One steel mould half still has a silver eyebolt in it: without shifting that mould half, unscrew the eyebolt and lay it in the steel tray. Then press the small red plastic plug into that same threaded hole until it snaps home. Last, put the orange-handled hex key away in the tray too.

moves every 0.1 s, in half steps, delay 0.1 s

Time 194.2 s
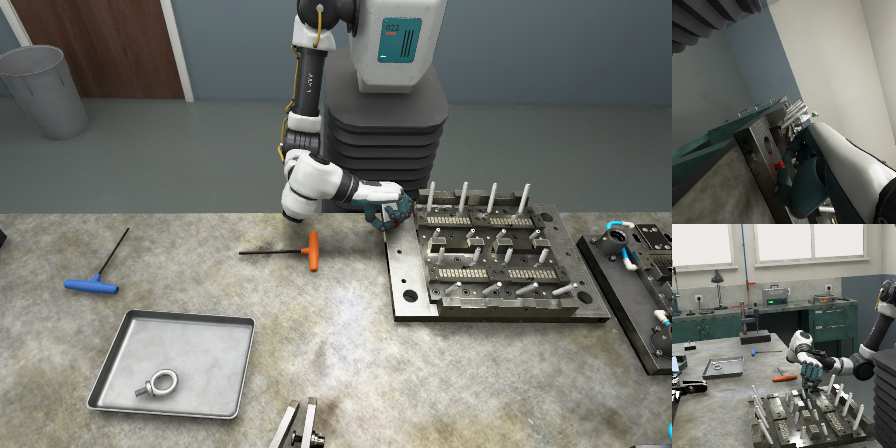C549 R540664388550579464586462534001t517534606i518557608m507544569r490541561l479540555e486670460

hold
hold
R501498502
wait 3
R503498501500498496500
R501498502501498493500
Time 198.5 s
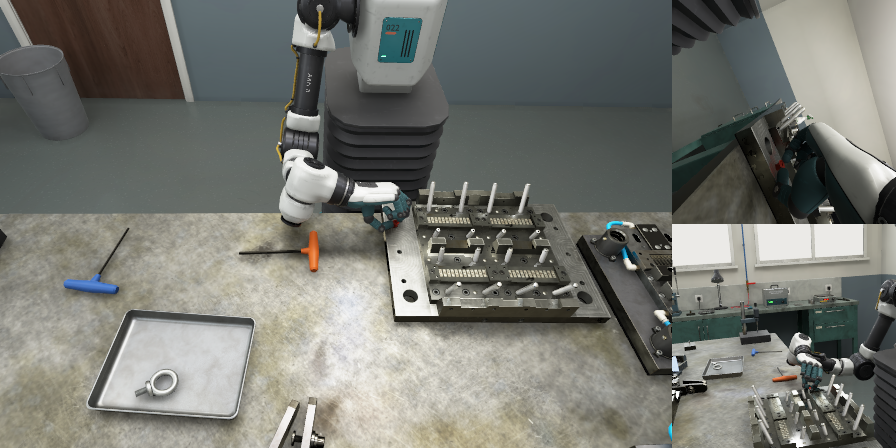C549 R540664388554576465583457535001t517534606i519558608m507544569r490541561l479540555e484670461

hold
R502498499t501500500
hold
hold
hold
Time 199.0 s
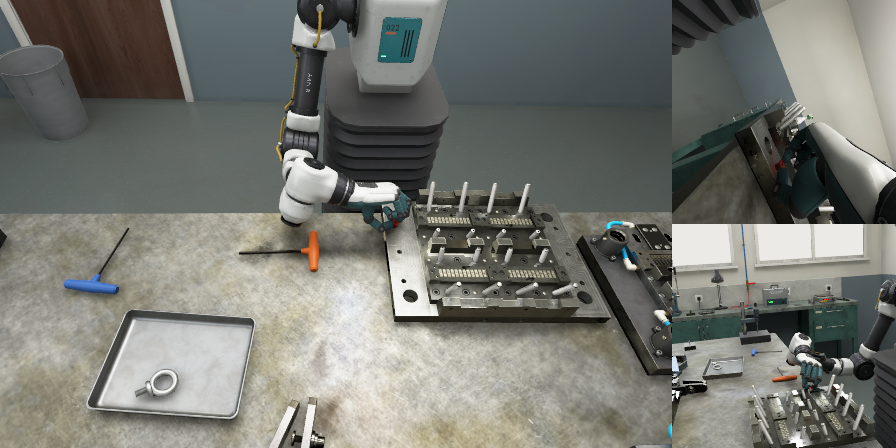C549 R540664388554576465583457535001t518534606i519558608m507544569r490541561l479540555e484670461

hold
hold
hold
hold
R503500501
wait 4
R502500499503500501500
R502500499505500502500
R502498499508500503500
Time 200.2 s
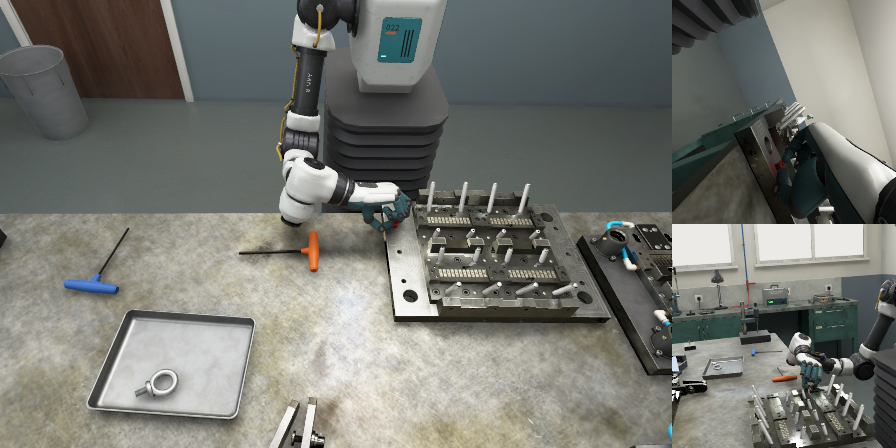C549 R540664388554577465583457535001t518534606i519558608m507544569r490541561l479540555e485670460

R503498501508500503500
hold
hold
R503498501501500502500
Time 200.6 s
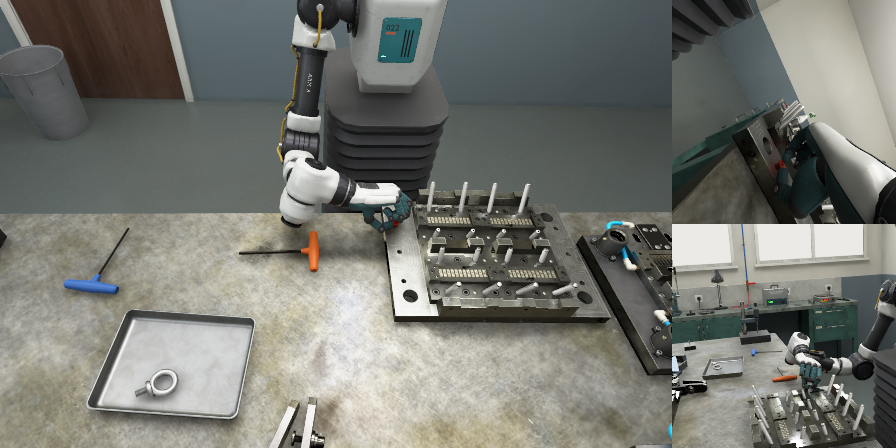C549 R540664388553579469584457532001t518534606i519558608m507544569r490541561l479540555e485669459

hold
hold
hold
R501498502503500501500
R503498501503500503500
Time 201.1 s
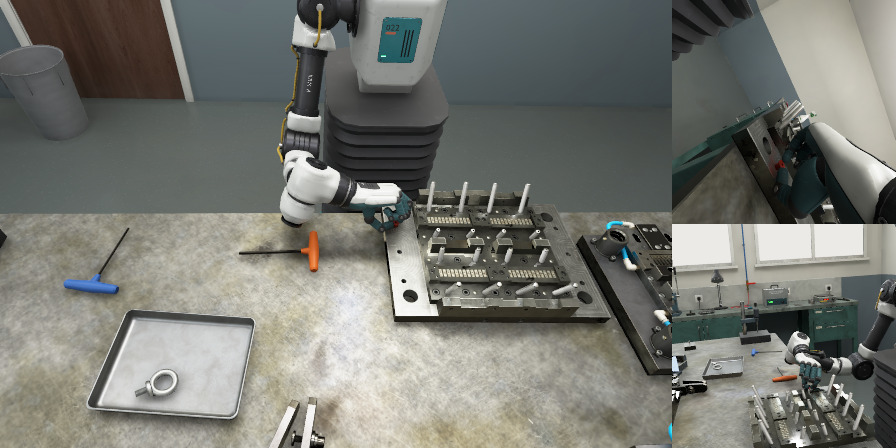C549 R540664388552580469584457532001t518534606i519558608m507544569r490541561l479540555e485669459

R503498501506500504500
R503498501506500504500
hold
hold
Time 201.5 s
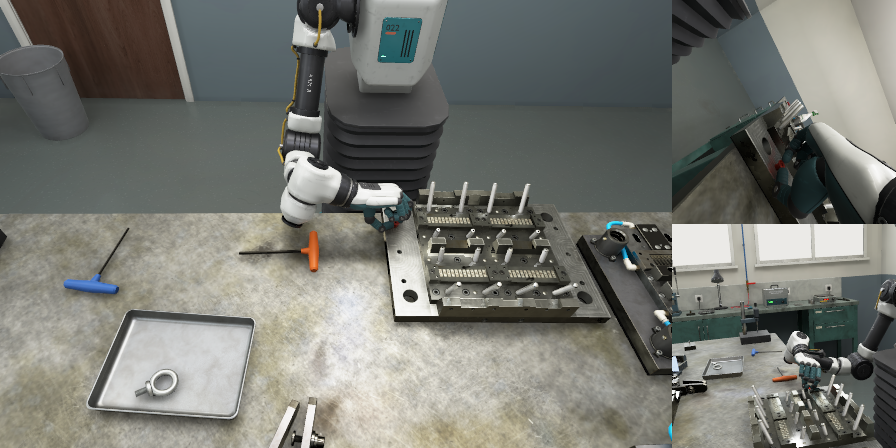C549 R540664388550582472585458531001t518534606i519558608m507544569r490541561l479540555e486669457

hold
R501498502503500501500
R503500501
R503500501505500502500
hold
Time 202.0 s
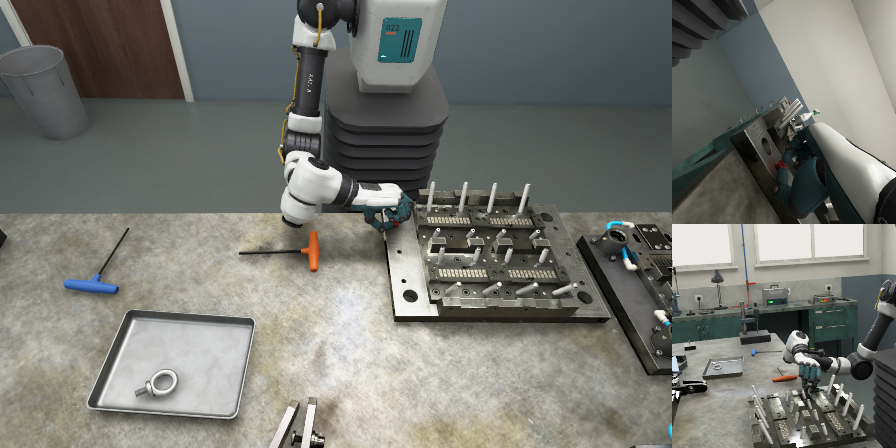C549 R540664388550583473586458530001t518534606i519558608m507544569r490541561l479540555e486669457

hold
R503498501501500502500
hold
hold
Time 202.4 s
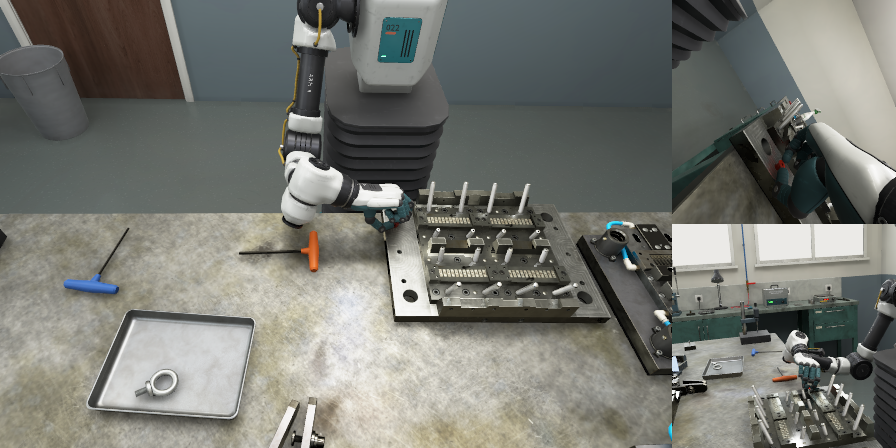C549 R540664388549584475586458529001t518534606i519558608m507544569r490541561l479540555e486668456

R503498501502500499500
R503498501503500501500
hold
R503498501503500503500
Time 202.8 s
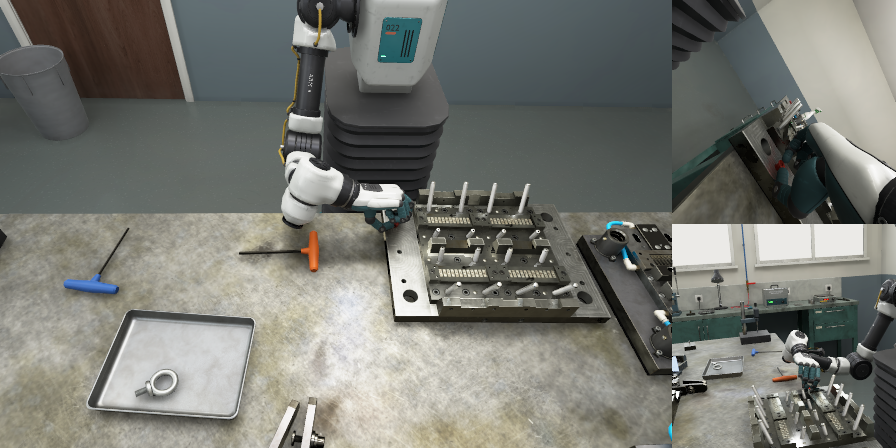C549 R540664388549584476586458529001t518534606i519558608m507544569r490541561l479540555e487668456

hold
hold
hold
hold
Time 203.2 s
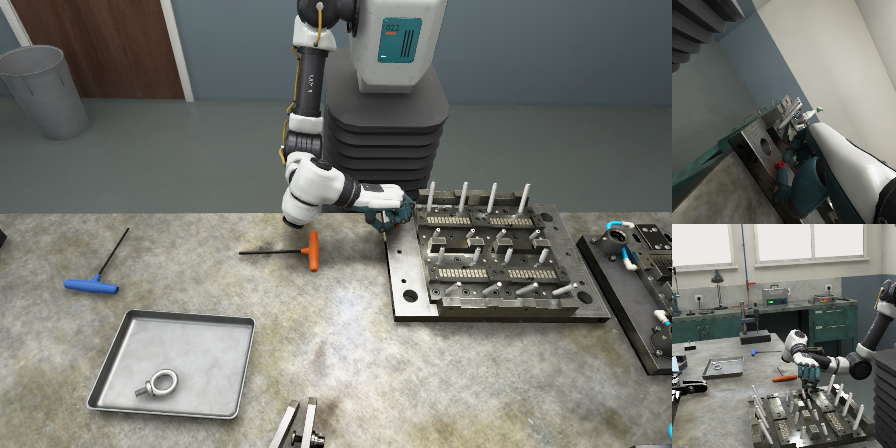C549 R540664388547585477587459528001t518534606i519558608m507544569r490541561l479540555e487668455

R502496504
hold
hold
hold
hold
